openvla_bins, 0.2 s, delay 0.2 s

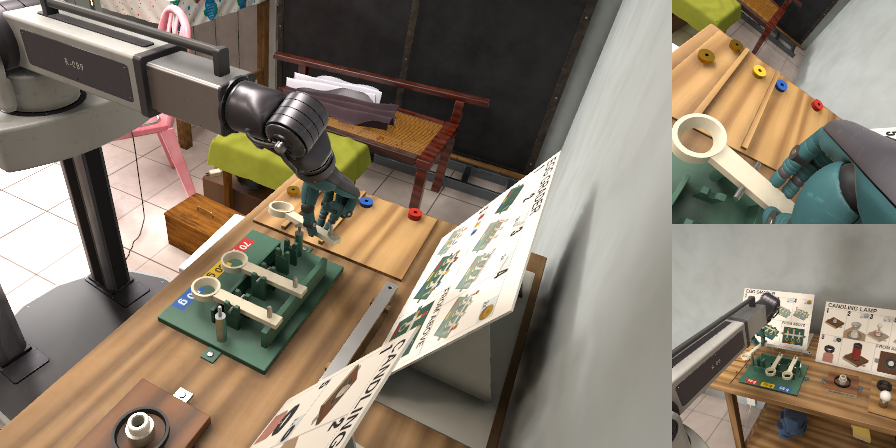R -29 3 881, -16 88 46, 62 -27 74, 15, tips 15 31 122, 23 62 122, 6 61 123, -8 28 65, -17 31 57. Base. Camera 658, 9 -79 -61

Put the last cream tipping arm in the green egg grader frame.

126 133 131 128 124 127 2 128 128 128 128 128 128 128 128 128 128 128 128 128 128 128 128 128 128
